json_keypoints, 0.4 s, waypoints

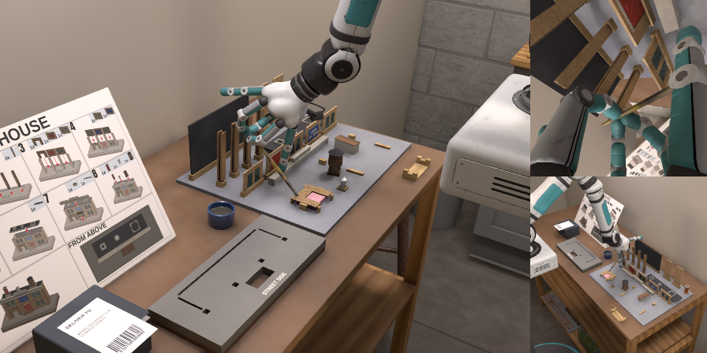R 627 -17 128, 65 26 -72, -19 97 18, 3, tips 0 -8 132, 100 -32 140, 6 9 133, -6 8 133, -100 -33 140. Base. Camera -16 952 690, 45 -74 -49, -84 -54 4
{"arm": {"points": [548.7, -47.5, 214.3, 628.7, -27.6, 126.3, 624.4, -5.5, 130.4], "thumb": [0.0, -7.7, 132.1], "index": [99.9, -32.5, 140.0], "middle": [5.9, 8.5, 133.0], "ring": [-6.4, 7.9, 132.8], "little": [-100.0, -32.5, 140.0]}, "base": [0.0, 0.0, 0.000]}

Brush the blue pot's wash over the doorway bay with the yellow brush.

{"arm": {"points": [532.9, -51.6, 220.4, 612.7, -30.4, 132.8, 609.0, -11.1, 136.3], "thumb": [0.0, -1.1, 127.2], "index": [99.8, -32.4, 140.4], "middle": [0.3, 3.1, 127.0], "ring": [-3.1, 3.8, 129.7], "little": [-99.8, -32.4, 140.4]}, "base": [-0.1, 0.0, 0.000]}
